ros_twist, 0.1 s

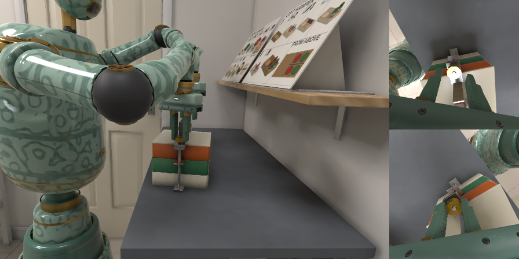R 417 -151 167, 1 0 -100, -87 49 -1, 25. L 447 55 193, 0 -1 -100, 83 -55 0, 41. Base. Camera 415 -803 335, 6 97 -22, 100 -6 4

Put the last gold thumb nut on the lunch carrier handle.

right_twist: {linear: {x: -0.010, y: 0.009, z: -0.010}, angular: {x: 0.00, y: 0.00, z: 0.00}}
right_gripper: {position: 0.000}
left_twist: {linear: {x: 0.000, y: 0.000, z: 0.000}, angular: {x: 0.00, y: 0.00, z: 0.00}}
left_gripper: {position: 0.041}
cmd_vel: {linear: {x: 0.000, y: 0.000}, angular: {z: 0.00}}
